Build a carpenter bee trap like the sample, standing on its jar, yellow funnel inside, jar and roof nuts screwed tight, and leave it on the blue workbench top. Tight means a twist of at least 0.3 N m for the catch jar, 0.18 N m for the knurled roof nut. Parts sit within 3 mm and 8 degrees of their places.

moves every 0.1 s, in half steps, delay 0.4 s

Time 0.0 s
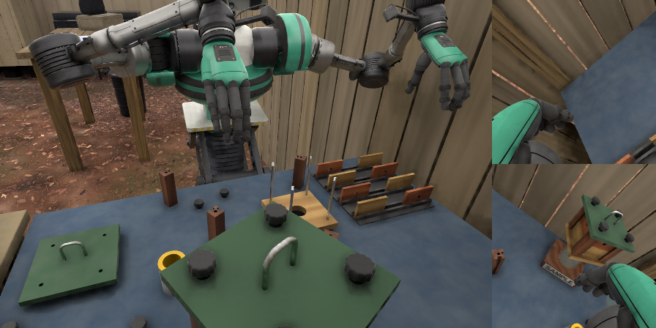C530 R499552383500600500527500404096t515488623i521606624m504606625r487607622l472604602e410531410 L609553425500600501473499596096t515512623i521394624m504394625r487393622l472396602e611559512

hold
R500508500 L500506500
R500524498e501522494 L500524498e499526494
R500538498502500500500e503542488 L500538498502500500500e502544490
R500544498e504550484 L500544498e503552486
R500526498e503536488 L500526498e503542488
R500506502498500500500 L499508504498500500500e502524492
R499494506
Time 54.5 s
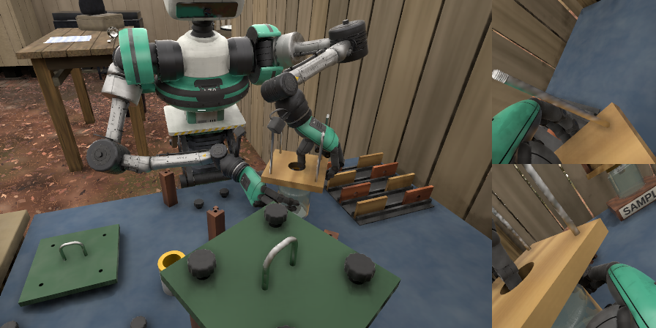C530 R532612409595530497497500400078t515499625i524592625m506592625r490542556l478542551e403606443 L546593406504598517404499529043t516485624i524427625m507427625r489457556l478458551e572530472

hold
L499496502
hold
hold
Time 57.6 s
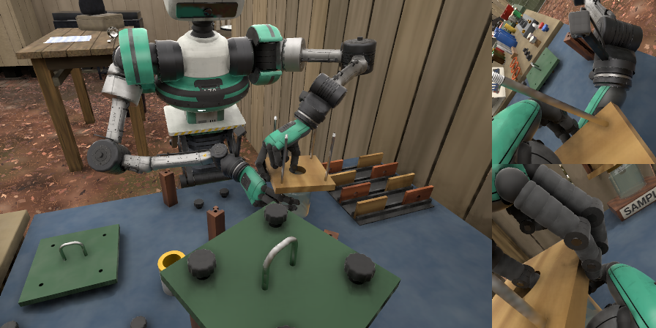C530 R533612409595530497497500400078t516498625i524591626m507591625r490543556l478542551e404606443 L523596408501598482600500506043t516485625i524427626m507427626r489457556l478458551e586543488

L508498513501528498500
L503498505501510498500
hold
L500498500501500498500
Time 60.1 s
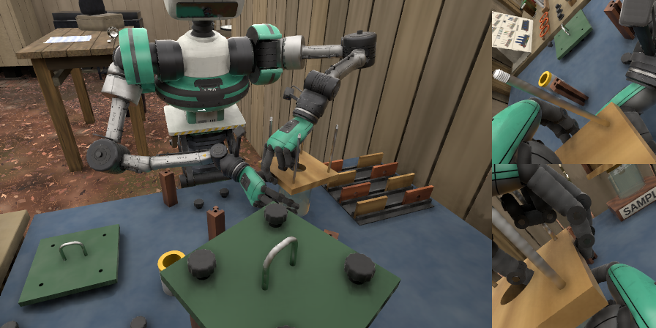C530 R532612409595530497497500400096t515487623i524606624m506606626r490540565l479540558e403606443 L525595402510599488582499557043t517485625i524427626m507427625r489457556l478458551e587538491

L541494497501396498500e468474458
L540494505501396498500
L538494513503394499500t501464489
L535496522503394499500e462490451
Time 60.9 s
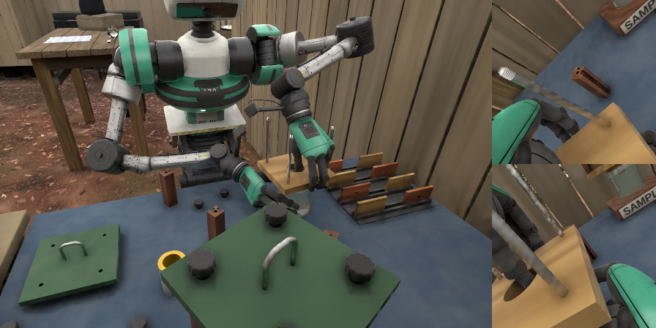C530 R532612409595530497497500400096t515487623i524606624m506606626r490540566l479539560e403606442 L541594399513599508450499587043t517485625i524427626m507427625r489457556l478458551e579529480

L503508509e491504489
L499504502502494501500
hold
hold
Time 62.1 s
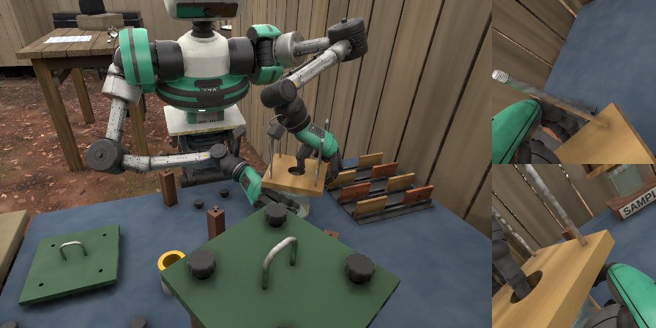C530 R532612409595530497497500400096t515490623i524602625m506603625r490540566l479539560e403606442 L546596406504599517404499529043t516485624i524427626m507427625r489457556l478458551e571529471

Rm500494500
Ri500499500m500495500
Ri500501500m500495500
Rt500507501i500495500m500497500l500500499
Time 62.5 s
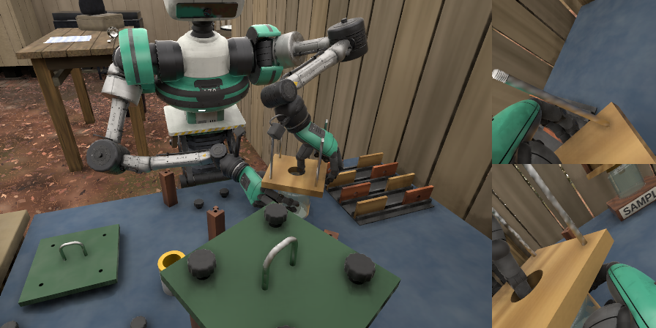C530 R532612409595530497497500400088t515492624i524595625m506596625r490540566l479539560e403606443 L546596406504599517404499529043t516485624i524427626m507427625r489457556l478458551e571529471

Rt500521504i499488501m500490500r500500498l500500498
Rt501534502i499482500m500484498r500500497l500500497
Rt501536502i499481500m500482498l501500497
Rr500500497
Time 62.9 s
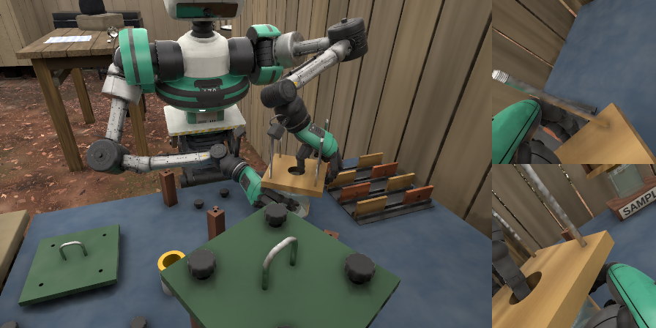C530 R532612408595530497497500400085t515492624i524593625m506591625r490540566l479539560e403606442 L546596406504599517404499529043t516485624i524427626m507427625r489457556l478458551e571529471

Rt501534501i499480499r500500497l501501497 L497496495500512500500
L493496489500532500500
Rr500500497l500500498 L487498481499554502500
Rl500500498 L482498477499572502500
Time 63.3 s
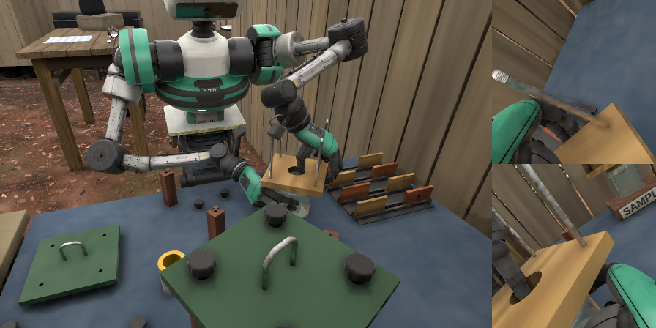C530 R532612409595530497497500400079t515496625i524591625m507591625r490540563l479539557e403606442 L546596406504599517404499529043t515485624i524427626m507427626r489457556l478458551e571529471

Rr500501497 L476498477499582502500e526498530
L471496480499584502500e525496534
Rl500501499 L467496485500584500500e526502534
L466498489500586500500e528508537
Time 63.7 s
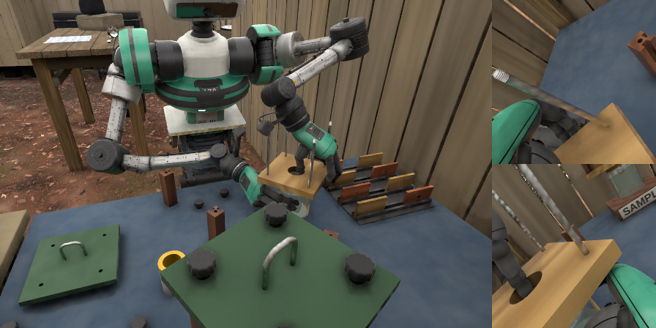C530 R532612408595530497496500400079t515496625i524590625m507590625r491540559l479539554e403606442 L545596403509599515416499555043t515485624i524427626m507427626r489457556l478458551e573529473

Rt502535501i498481499r499501499l500501499 L464498494499586502500e530512537
L465498499499586502500e526512536
L465496505499586502500e523512533
Rr500502499l500501499 L465496509499584502500e520512530
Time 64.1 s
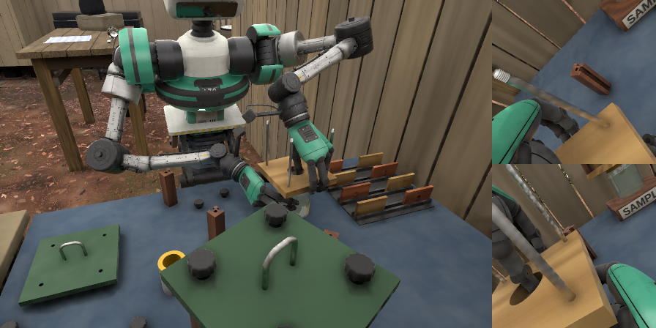C530 R532612409595530497497500400079t515496625i524590625m507590625r491541557l479540552e403606443 L539596398517598507464499593043t516485624i524427626m507427626r489457556l478458551e578529479

L465496516499584502500e517516525
L468496519501586503500e513520517
L473496523501584503500e509524510
L477496526499584502500e506526502
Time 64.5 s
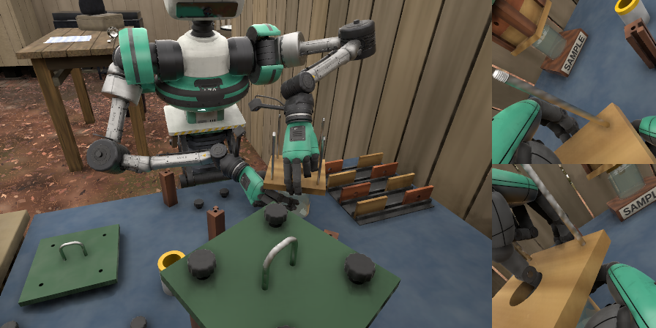C530 R532612409595530497497500400079t515496625i524590625m507590625r490542556l479541551e403606443 L532597398517598496526499597043t515484624i524427626m507427626r489457556l478458551e583531486

L482496530500584500500
L485496533500586500500
L490496535500586500500
L497498535500586500500e489518475
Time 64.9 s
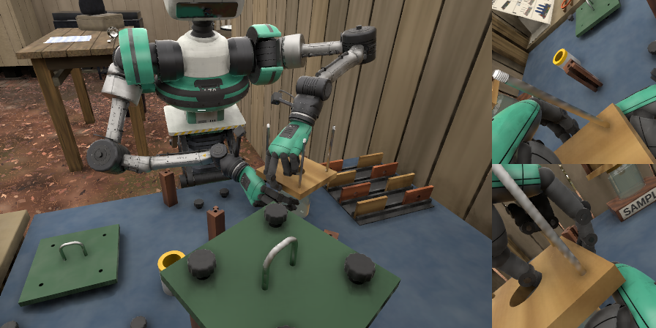C530 R532612409595530497496500400079t514496625i524590625m507590625r490543556l478542551e403606443 L525597401511599487577499563043t515485624i524427626m507427626r489457556l478458551e586535490

L501498536501586498500
L505498535501584498500
L509498530501576498500
L509498522501560498500e482498471
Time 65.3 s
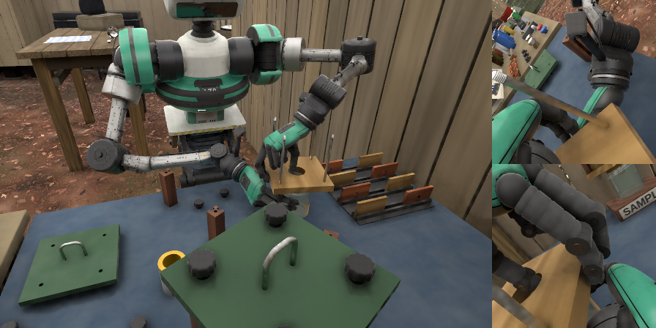C530 R532612409595530497496500400079t515496625i524590625m507590625r490543556l478542551e403606443 L522597408501598483600500505043t515485624i524427626m507427626r489457556l478458551e586543488

L508496515501538498500
hold
L501496503501504498500
hold
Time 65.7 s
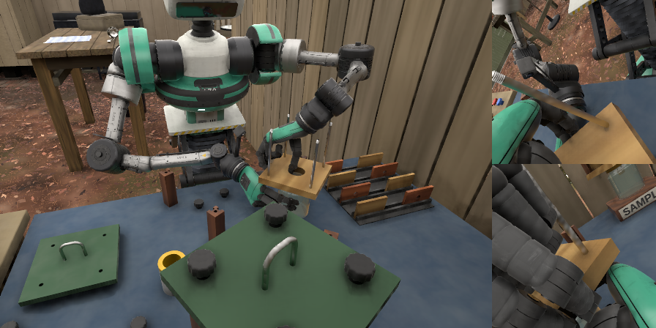C530 R532612409595530497496500400079t515496625i523590625m507590625r490543556l478542551e403606443 L523597415490598485586501450043t516485624i524427626m507427626r489457556l478458551e583546482

Rt502533502i499483500m499484498
Rt501516502i500492500m499492499
Rt499500500i500501500m501500500
Rt500499500m500501500
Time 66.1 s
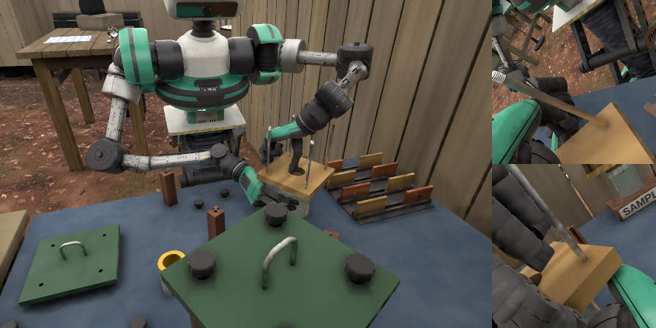C530 R532612409595530497496500400079t515496625i523590625m507590625r490543556l478542551e403606443 L524597416489598486580501440043t516485624i524427626m507427626r489457556l478458551e581545480

Rt500499500i500502500m500502500
Rt500499500i500502500m500502500 L499494502
Rt500499500i500503500m500503500 L499490502
Rt500497499i500509500m500513500r500499502l500499501 L495486496499486497500
Rt500497499i500510500m500513500r500498506l500498505 L490484486499460497500
Rt500497499r500498504l500498504 L489486475499432497500
Ri500504499r500497504l501499506 L490492467498408499500t503465489i497517496m499518494e521482539
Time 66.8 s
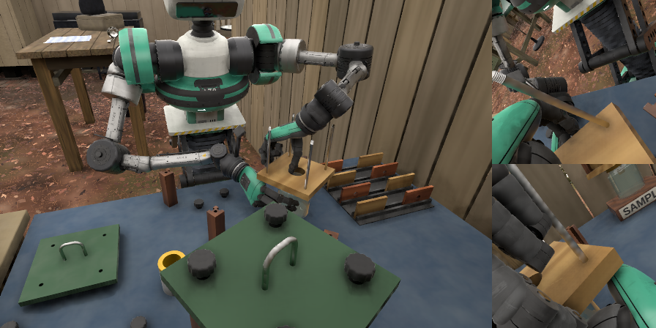C530 R532612409595530497497500400086t515492624i524593625m506592625r490543556l478542551e403606443 L524597416489599487580501440043t516485624i524427626m507427626r489457556l478458551e581545480

Rr500498504 L496494461498396499500e520476541
Rl501500504 L503494459498392499500e514468534
Rl500500502 L509494461498396499500e508466526
Rr500501502 L514492465497402501500e501458517
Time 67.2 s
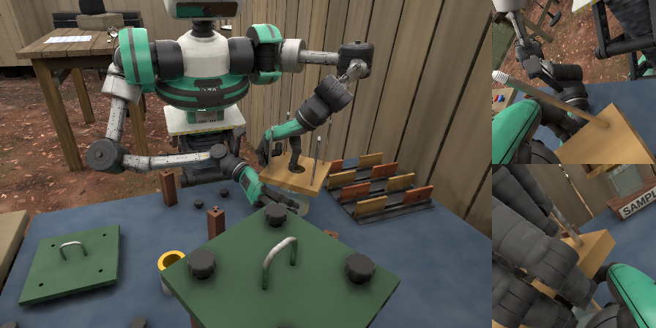C530 R532612408595530497497500400096t515489623i524604625m507606625r490541560l478540554e403606443 L523595413494599484593500464043t516485624i524427626m507427626r489457556l478458551e583544483

L518494470497408501500
L525494477498410499500
Rr500500501 L528496480501408498500e492486487
Re501504498 L535494482501402498500e487492477
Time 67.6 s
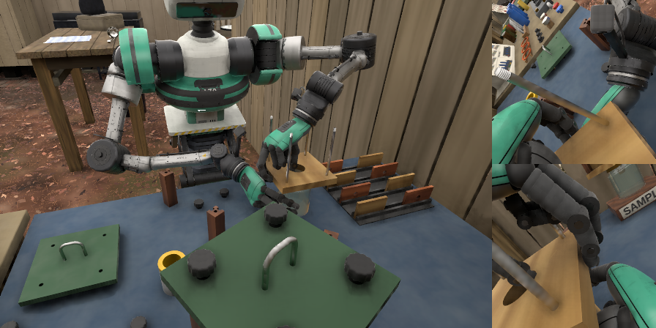C530 R532612409595530497497500400096t515488623i524606624m507606625r490539564l479539559e403606443 L524595404508599485592499539043t517485624i523427626m507427626r489457556l478458551e586538489

L541496486501396498500t500465490i499517496m499517494e481486468
L544490494499392497500e473476461
L542498506501390498500e468486451
L542494512501388498500e463484452
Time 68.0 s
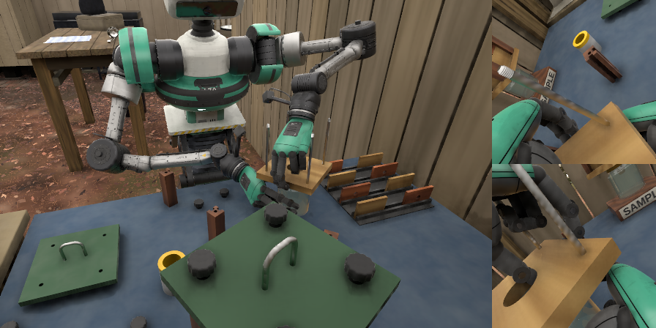C530 R532612409596529497497500400096t515488623i524606624m507606625r490540566l478539559e403606443 L529595399515599493548499588043t517485624i523427626m507427625r489457556l478458551e585532490

L540496520503390499500e462488451
L533498522503406499500e466492457
L520502522503428499500e471492467
L512504515503456499500e482492479
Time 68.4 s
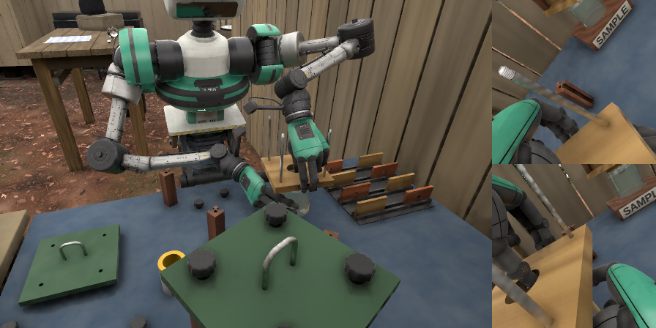C530 R532612409595530497497500400096t515488623i524606624m507606625r490540566l478539559e403606443 L538595398515599505472499596043t516485624i523427626m506427625r489457556l478458551e580530482

L504504508e491498490
L501504503e497502495
Le498500499
Lt500465490
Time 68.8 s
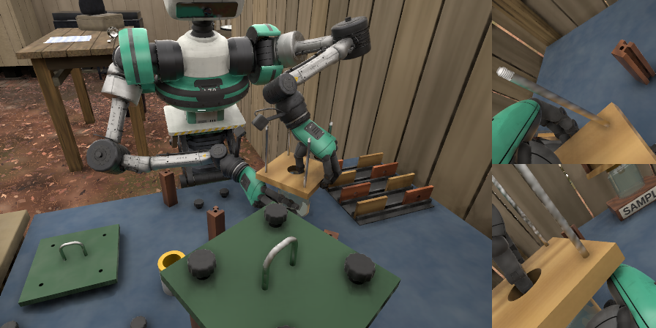C530 R532612408595530497497500400096t515488623i524606624m507606625r490540566l478539559e403606443 L544596403509599514418499557043t516485624i523427626m506427625r489457556l478458551e574528474

hold
hold
hold
hold
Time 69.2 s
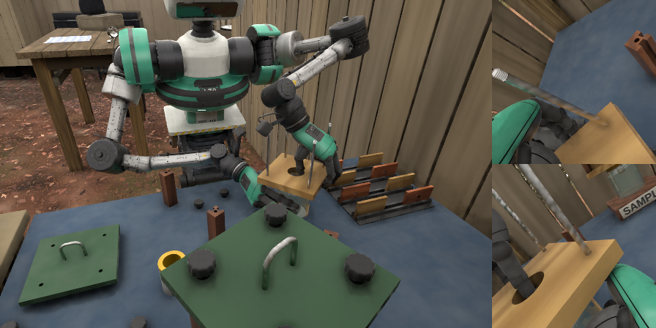C530 R532612409595530497497500400096t515488623i524606624m507606625r490540566l478539559e403606443 L545597403508599515414500551043t516485624i523427626m506427625r489457556l478458551e573528473

Rt500509501i500493501m500495500
hold
Rt500508501i500494500m500495500
Rt500506500i500495500m500495500
Rt500501500i500495500m500495500
Ri500494500m500495500
